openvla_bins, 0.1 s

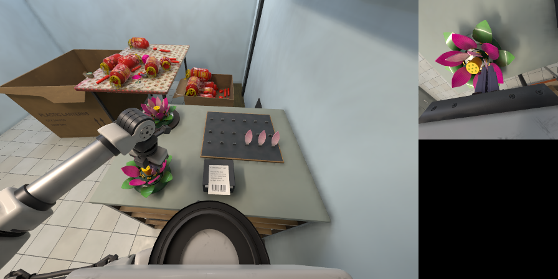R -202 99 512, -13 60 79, 94 34 -10, 2. Base. Head 0 50. Camera 568, 0 -64 -77

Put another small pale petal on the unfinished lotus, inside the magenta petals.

128 128 128 128 128 128 0 128 128 128 128 128
